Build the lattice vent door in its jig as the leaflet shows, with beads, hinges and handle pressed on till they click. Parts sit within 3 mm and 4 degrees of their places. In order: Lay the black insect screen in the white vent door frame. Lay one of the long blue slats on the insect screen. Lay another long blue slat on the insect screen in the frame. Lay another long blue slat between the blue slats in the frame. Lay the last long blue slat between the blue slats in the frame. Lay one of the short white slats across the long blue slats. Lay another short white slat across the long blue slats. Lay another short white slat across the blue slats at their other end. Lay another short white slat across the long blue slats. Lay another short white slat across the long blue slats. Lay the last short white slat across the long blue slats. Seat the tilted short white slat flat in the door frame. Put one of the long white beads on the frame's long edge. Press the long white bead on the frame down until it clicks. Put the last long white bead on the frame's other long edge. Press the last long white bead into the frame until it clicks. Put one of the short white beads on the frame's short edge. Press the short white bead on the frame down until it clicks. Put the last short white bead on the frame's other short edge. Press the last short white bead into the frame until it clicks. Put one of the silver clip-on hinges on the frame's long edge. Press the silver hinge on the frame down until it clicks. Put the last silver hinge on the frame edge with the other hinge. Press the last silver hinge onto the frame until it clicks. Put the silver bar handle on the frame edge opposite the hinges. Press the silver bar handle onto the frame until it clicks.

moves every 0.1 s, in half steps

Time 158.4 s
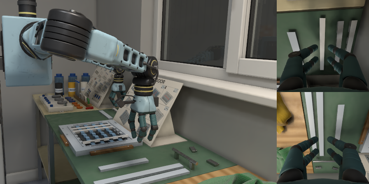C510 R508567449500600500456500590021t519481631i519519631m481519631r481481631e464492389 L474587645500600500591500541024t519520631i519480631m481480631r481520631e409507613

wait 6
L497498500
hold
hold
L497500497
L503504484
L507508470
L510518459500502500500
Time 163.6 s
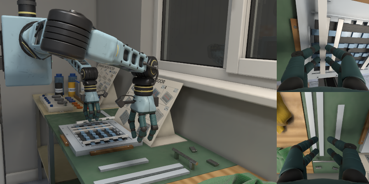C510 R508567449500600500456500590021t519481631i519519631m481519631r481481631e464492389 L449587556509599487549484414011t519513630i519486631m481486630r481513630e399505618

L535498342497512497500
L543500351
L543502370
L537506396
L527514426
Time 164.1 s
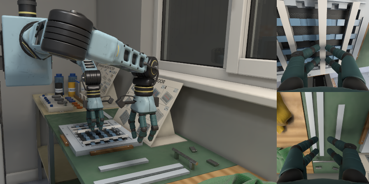C510 R508568449500600500456500590021t519481631i519519631m481519631r481481631e464492389 L459587525508599486544484412011t519513630i519486631m481486630r481513630e425512600

L519520456
L509518476
L503512490
hold
hold
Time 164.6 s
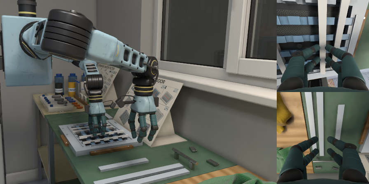C510 R508567449500600500456500590021t519481631i519519631m481519631r481481631e464492389 L461591519509599486544483412011t519513630i519486631m481486630r481513630e428515594

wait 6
L499500502
L497500503
hold
hold
hold
L499500502
L499504502
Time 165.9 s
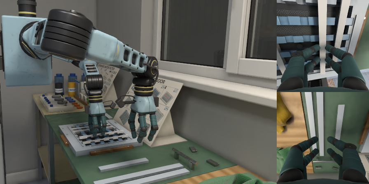C510 R508567449500600500456500590021t519481631i519519631m481519631r481481631e464492389 L461591519509599485544483412011t519513630i519486631m481486630r481513630e428515595

L499508502
L496508499
hold
L496502499499500502500
L497502500
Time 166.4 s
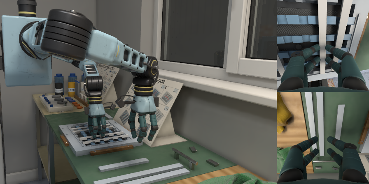C510 R508567449500600500456500590021t519481631i519519631m481519631r481481631e464492389 L461593519508599485544483412011t519513630i519486631m481486630r481513630e428516594

L497502503499500502500
L497502503500500503500
L497504503506500505500
L500508500515500507500
L500510497522500511500t500491497
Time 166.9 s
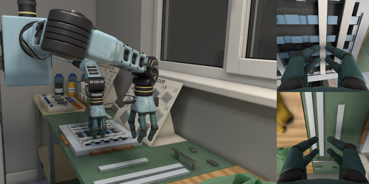C510 R508567449500600500456500590021t519481631i519519631m481519631r481481631e464492389 L461594519504599490545489411011t519513630i519486631m481487630r481513631e429516592

L501510496525500510500
L500508497519500508500
hold
L497500500
hold
hold
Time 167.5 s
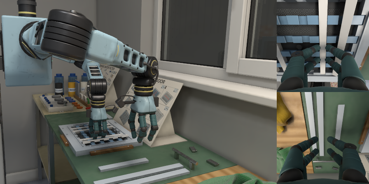C510 R508567449500600500456500590021t519481631i519519631m481519631r481481631e464492389 L461595519500600501545501411011t519513631i519486630m481487630r481513631e434516586

Lt500493497i500511495m500511496r500489495
Lt500498499i500504499m500504499r500496499
Lt500501500i500499500m500499500r500501500
Lt500503500i500497500m500497500r500503500
Lt500504500i500497500m500497500r500504500
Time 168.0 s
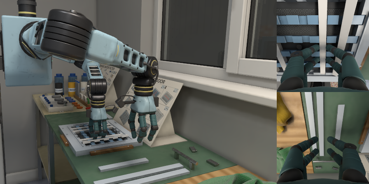C510 R508567449500600500456500590021t519481631i519519631m481519631r481481631e464492389 L461595519500600501545501411015t519515631i519484631m481484631r481515631e434516586

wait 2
Lr500502500
Li500499500
Lt500501500
hold
Lt500502501
Lm500499499
Lt500501501
L497498500i500501500m500500499r500499500
L497486500m500501500
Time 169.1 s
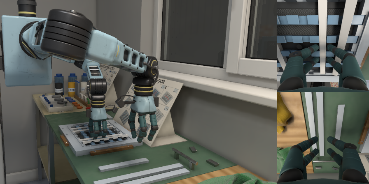C510 R508567449500600500456500590021t519481631i519519631m481519631r481481631e464492389 L461595519500600501545501411020t519518631i519482631m481482630r481518630e434516586

L497472500
L499458502i500499500m500500501r500501500
L497450500m500499501
L499452502
L497460500m500499500
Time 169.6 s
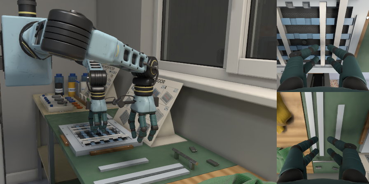C510 R508567449500600500456500590021t519481631i519519631m481519631r481481631e464492389 L461585519500600500545500411021t519519631i519482631m481482631r481519631e434512587

L497476500i500499500m500499500
hold
hold
hold
B500501500
B501510501
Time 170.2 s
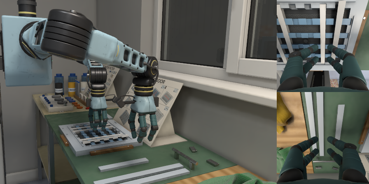C510 R508568449500600500456500590021t519481631i519519631m481519631r481481631e464492389 L461583519500600501545501411022t519519631i519481631m481481631r481519631e434510588

B502523502
B502533502
B502532502
B502521502
hold
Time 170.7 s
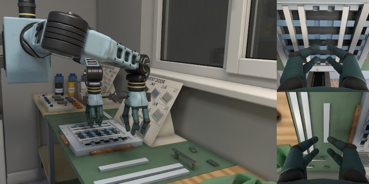C510 R502567464500600499455501589021t519481631i519519631m481519631r481481631e460492402 L455583534500600500546500411022t519519631i519481631m481481631r481519631e428510601

hold
hold
hold
hold
hold
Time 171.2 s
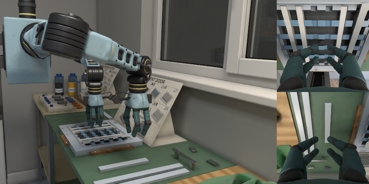C510 R503567462500600500455500589021t519481631i519519631m481519631r481481631e460492402 L456583532500600501546501411022t519519631i519481631m481481631r481519631e428510601

hold
hold
L495500512501494498500t500494499i500504500m500504500r500496500
L492500535501488496500
L488498568502476491500i500504500m500504500
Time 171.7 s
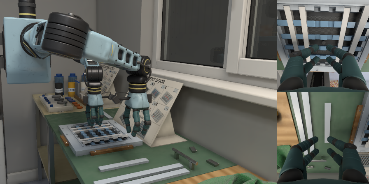C510 R503568462500600500455500589021t519481631i519519631m481519631r481481631e460492402 L456583533500600501547501412018t519516631i519482631m481483631r481517631e427510603

L485498597503464490500t500496500i500504500m500504500r500496500
L484500622504454485500t500496500i500504500m500504500
L486500639506448484500i500504500m500504500r500496500
L492500647504444483500t500496500i500504500m500504500r500496500
L498500649503444481500t500496500i500504500m500504500
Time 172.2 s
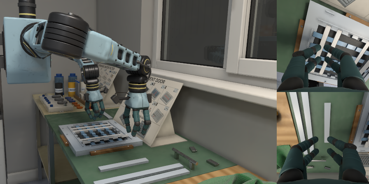C510 R503567462500600500455500589021t519481631i519519631m481519631r481481631e460492402 L453583561511599505575495434005t519509631i519489631m481489631r481512631e410507622

L507500651501444480500t500496500i500504500m500504500r500496500
L514500649500444482500t500496500i500504500m500504500
L522500648498444480500i500504500m500504500r500496500
L532500646498444477500i500505500m500504500r500496500e428486524
L540500643496446476500i500501500
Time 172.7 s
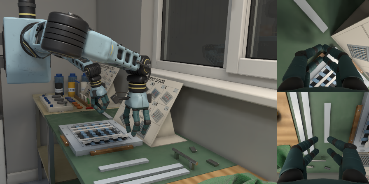C510 R503567462500600500455500589021t519481631i519519631m481519631r481481631e460492402 L456583592521597511594483469000t519505631i519492631m481493631r481508631e387504632

L547500641496446476500t500496498i500506497m500505498r500496498
L557498638494446476500t500495498i500506497m500506497r500495498
L565500635492446475500
L573498628490448474500m500505498
L576498618490450474500
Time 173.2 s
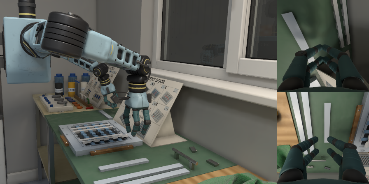C510 R503567462500600500455500589021t519481631i519519631m481519631r481481631e460492402 L469584624532593517593466511000t519505631i519492631m481494631r481507631e383505633

L570498600492458475500
L560498578492466478500e536506491
L545498553494476485500t500497499r500496498e530504492
L530498533496484489500
L517500514i500505498
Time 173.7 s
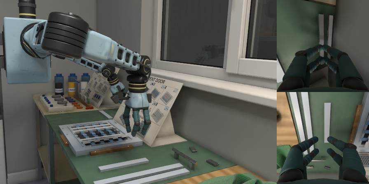C510 R503567463500600500455500589021t519481631i519519631m481519631r481481631e460492402 L483583643541589521580454539000t519505631i519492631m481494631r481507631e389506632

L509502505t500497498m500504498
hold
L500502500
hold
hold
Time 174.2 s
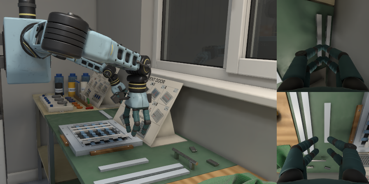C510 R503567462500600500455500589021t519481631i519519631m481519631r481481631e460492402 L484584645542588522578453541000t519505631i519492631m481494631r481507631e390507631

hold
Lt500498499i500504498
Lr500497498
hold
Li500504498
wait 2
L508514506
L517528511
L523540514
L521542512
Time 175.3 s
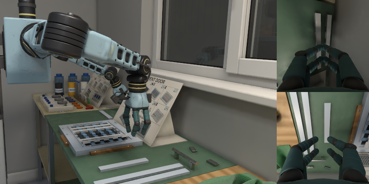C510 R503567462500600500455500589021t519481631i519519631m481519631r481481631e460492402 L487588646542588521578453541000t519505631i519492631m481495631r481508630e394509630

L516536508m500503498
R497498500 L511528506
L506520502t500498499
L500518500i500503498
L498512499
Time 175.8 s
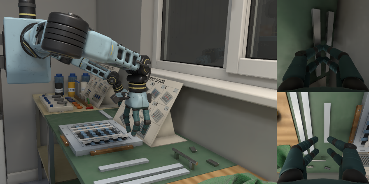C510 R503567463500600500455500589021t519481631i519519631m481519631r481481631e460492402 L490595648542588522578453541000t519506631i519494630m481494630r481507630e398513627

hold
hold
Lt500498499
hold
hold
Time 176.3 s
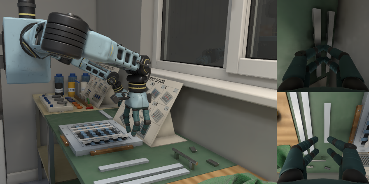C510 R502567462500600500455500589021t519481631i519519631m481519631r481481631e460492402 L490595648542588522578452540000t519507631i519495629m481495629r481508630e398513627

L495506496i500500499
L492506491i500499500r500497499
L486506483m500501500
L479504475t500498499
L473504470
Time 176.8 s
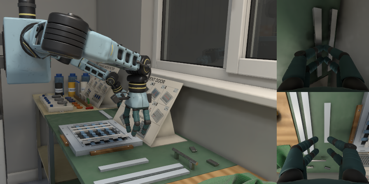C510 R503567462500600500455500589021t519481631i519519631m481519631r481481631e460492402 L488595645542588522578452540000t519507631i519495629m481496629r481509631e396513628

L472504469
L474506468
L478506474
L484506482t500499499
L488504490
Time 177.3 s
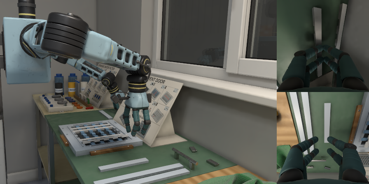C510 R502567462500600500455500589021t519481631i519519631m481519631r481481631e460492402 L484595639542588522578452540000t519507631i519494629m481496629r481509631e392512629

L492504494
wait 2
Lt500502501i500494503m500497502r500499501
hold
L494502498r500498500
L491492495i500495502r500497499
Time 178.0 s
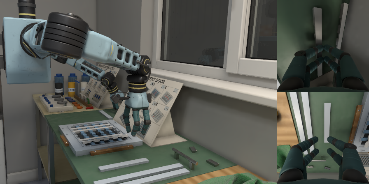C510 R503567462500600500455500589021t519481631i519519631m481519631r481481631e460492402 L483595638542588522578452540000t519509631i519494629m481496630r481510632e391512630

L484478494499500502500t500499500i500496502
L476458498496500507500t500502500i500494502m500496501r500499499
L470446508492500516500t500500499i500499500m500500499r500498498
L473458532483498533500t500503499i500498500m500498499r500501499
L481476554476498548500t500507500i500494500m500492500r500507500
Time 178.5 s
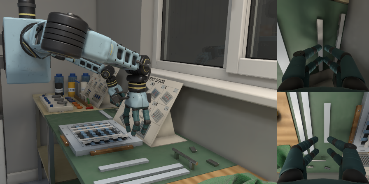C510 R502567462500600500455500589021t519481631i519519631m481519631r481481631e460492402 L477587641530594516583466544006t519511630i519489631m481492630r481508630e388508632

L489490561473500551500t500510501i500490501m500488501r500512501
L492494553474500546500m500489501
L494496539481500536500t500504500i500495500m500493500
L494496523488500524500
L494498511m500499500
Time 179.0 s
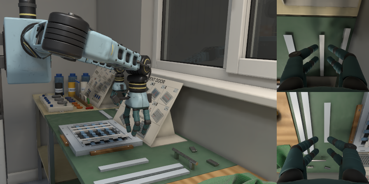C510 R503567463500600500455500589021t519481631i519519631m481519631r481481631e460492402 L475587651501600500588499547023t519520631i519480631m481480631r481520631e405509624

L496502505499500504500t500499500r500500499
Li500501500m500501500r500499500
L497502500
hold
hold
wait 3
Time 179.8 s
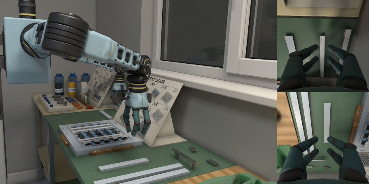C510 R503567463500600500455500589021t519481631i519519631m481519631r481481631e460492402 L475587651500600500588500547022t519519631i519481631m481481631r481519631e407509623

L494516498
L493532496
L493544496
L496544499
L497538497
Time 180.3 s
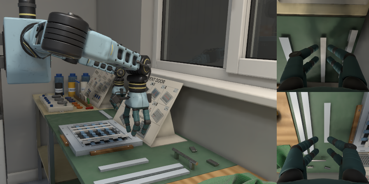C510 R503567463500600500455500589021t519481631i519519631m481519631r481481631e460492402 L474594651500600500588500547021t519519631i519481631m481481631r481519631e409513621

L497526500
L498514499
hold
Lr500501500
hold
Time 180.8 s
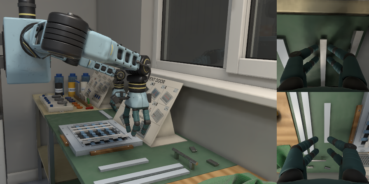C510 R502567462500600500455500589021t519481631i519519631m481519631r481481631e460492402 L474597651500600500588500547021t519519631i519481631m481481631r481519631e410515619

hold
Lt500495500i500505500m500505500r500495500
hold
Lt500495500
Lt500495500i500505500m500505500r500495500
Lt500499500i500501500m500501500r500499500
Lt500496498i500508497m500507497r500493497
Lt500492496i500514494m500513494r500487494
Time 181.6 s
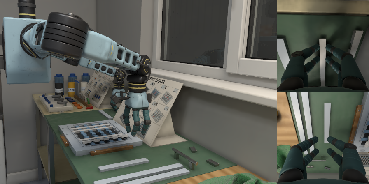C510 R503567462500600500455500589021t519481631i519519631m481519631r481481631e460492402 L475597651500600500588500547013t519514631i519485631m481485631r481515631e410515619

Lt500489495i500517492m500517492r500483492
Lt500490496i500516493m500515493r500484493
hold
Lm500515494r500485494
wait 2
L496488499
L494472498
L485454493500506500500
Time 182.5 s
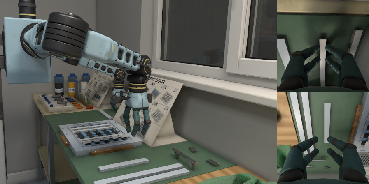C510 R503567463500600500455500589021t519481631i519519631m481519631r481481631e460492402 L474596651500600500588500547011t519513630i519486631m481486631r481513631e409514621

L469446484498514499500
L440454469497530497500
L413468451494546498500e396464554
L392484433493560496500e381468546
L379492417493570496500
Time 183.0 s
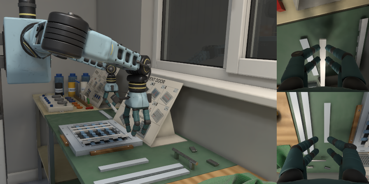C510 R503567463500600500455500589021t519481631i519519631m481519631r481481631e460492402 L461587643502600499597498522011t519513630i519486631m481486631r481513631e388506632

L380498403492574494500
L386498393492574494500
L402500380492574494500
L420500371492574494500
L445500360494574492500
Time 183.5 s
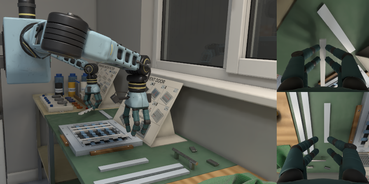C510 R502567463500600500455500589021t519481631i519519631m481519631r481481631e460492402 L438587618506600493594492466011t519513630i519486631m481486631r481513631e365503634

L469498352495574491500
L498498350496574489500e547512500
L520498350496574489500
L544498357496570489500
L561498361496560489500
